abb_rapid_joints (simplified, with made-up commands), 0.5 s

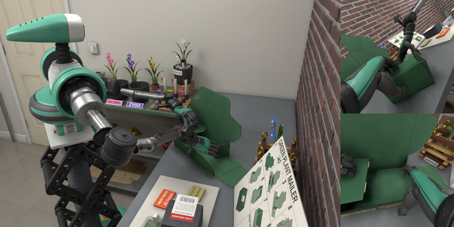R joints 15 74 -34 107 56 -36 68, 484 -317 900, 10 49 -86, 92 -38 -11, 96, tips -16 -1 118, 23 130 106, 1 132 107, -13 131 104, -31 126 83. L joints 53 6 -59 52 118 -48 -84, 524 -158 924, 4 -60 -80, -6 80 -60, 60, tips 15 -10 124, 21 -84 126, 4 -85 126, -13 -85 122, -28 -86 109. Torso joints 331. Base. Camera -122 -1234 1650, 40 80 -45, 88 -47 -4
T_ROB_R: MoveAbsJ [15.1,74.2,-33.8,106.7,56.0,-35.6,67.6], v10, fine, tool0;
T_ROB_R: g_MoveTo 96.0;
T_ROB_R: Set_thumb [-15.8,-1.0,117.9];
T_ROB_R: Set_index [22.7,130.2,106.4];
T_ROB_R: Set_middle [1.1,131.8,107.3];
T_ROB_R: Set_ring [-12.6,130.6,104.3];
T_ROB_R: Set_little [-30.8,125.5,82.7];
T_ROB_L: MoveAbsJ [52.7,5.8,-58.5,52.5,118.0,-47.8,-84.2], v10, fine, tool0;
T_ROB_L: g_MoveTo 59.5;
T_ROB_L: Set_thumb [15.1,-9.7,124.4];
T_ROB_L: Set_index [21.1,-83.8,125.9];
T_ROB_L: Set_middle [4.2,-84.5,125.7];
T_ROB_L: Set_ring [-12.6,-84.7,121.7];
T_ROB_L: Set_little [-27.7,-86.4,108.8];
Set_torso [330.9];
Set_base [0.0,0.0,0.0];

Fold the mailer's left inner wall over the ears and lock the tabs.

T_ROB_R: MoveAbsJ [15.3,67.7,-32.9,110.5,36.0,-47.2,92.0], v60, fine, tool0;
T_ROB_R: Set_thumb [-14.9,0.2,118.3];
T_ROB_R: Set_index [10.3,133.0,102.5];
T_ROB_R: Set_middle [15.5,122.5,111.7];
T_ROB_R: Set_ring [-12.7,130.4,105.0];
T_ROB_R: Set_little [-31.5,125.4,82.2];
T_ROB_L: MoveAbsJ [52.9,4.3,-59.0,51.7,117.1,-47.1,-83.7], v30, fine, tool0;
T_ROB_L: g_MoveTo 58.7;
T_ROB_L: Set_thumb [15.2,-9.2,124.2];
T_ROB_L: Set_index [21.1,-83.8,124.9];
T_ROB_L: Set_middle [4.7,-82.9,125.7];
T_ROB_L: Set_ring [-12.6,-84.6,121.7];
